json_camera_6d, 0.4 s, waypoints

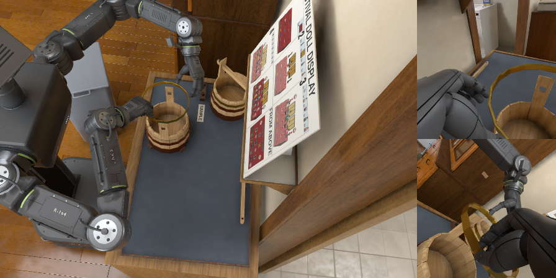R -212 -89 1084, 26 23 94, 54 -84 6, 0, tips 13 34 104, 19 46 105, 3 43 105, -11 42 102, -23 41 92. L -83 -175 1139, -46 70 55, -70 -66 26, 57, tips 12 -4 105, 18 -74 106, 4 -74 105, -11 -74 102, -23 -74 92. Base. Camera 1183, 6 -46 -89
{"right": {"position": [-0.212, -0.089, 1.084], "rotation": [-0.800, -0.490, 0.345, 0.539, -0.841, 0.055], "gripper": 0.000, "thumb": [0.013, 0.034, 0.104], "index": [0.019, 0.046, 0.105], "middle": [0.003, 0.043, 0.105], "ring": [-0.011, 0.042, 0.102], "little": [-0.023, 0.041, 0.092]}, "left": {"position": [-0.083, -0.175, 1.139], "rotation": [-0.543, 0.266, -0.797, -0.702, -0.665, 0.256], "gripper": 0.057, "thumb": [0.012, -0.004, 0.105], "index": [0.018, -0.074, 0.106], "middle": [0.004, -0.074, 0.105], "ring": [-0.011, -0.074, 0.102], "little": [-0.023, -0.074, 0.092]}, "base": [0.000, 0.000, 0.000]}

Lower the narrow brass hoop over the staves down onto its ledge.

{"right": {"position": [-0.210, -0.086, 1.093], "rotation": [-0.788, -0.504, 0.353, 0.555, -0.830, 0.053], "gripper": 0.000, "thumb": [0.012, 0.050, 0.098], "index": [0.017, 0.036, 0.101], "middle": [0.004, 0.037, 0.102], "ring": [-0.010, 0.040, 0.101], "little": [-0.024, 0.041, 0.092]}, "left": {"position": [-0.081, -0.170, 1.147], "rotation": [-0.551, 0.257, -0.794, -0.691, -0.673, 0.262], "gripper": 0.033, "thumb": [0.013, -0.021, 0.104], "index": [0.017, -0.065, 0.106], "middle": [0.004, -0.069, 0.105], "ring": [-0.011, -0.075, 0.102], "little": [-0.023, -0.076, 0.092]}, "base": [0.000, 0.000, 0.000]}
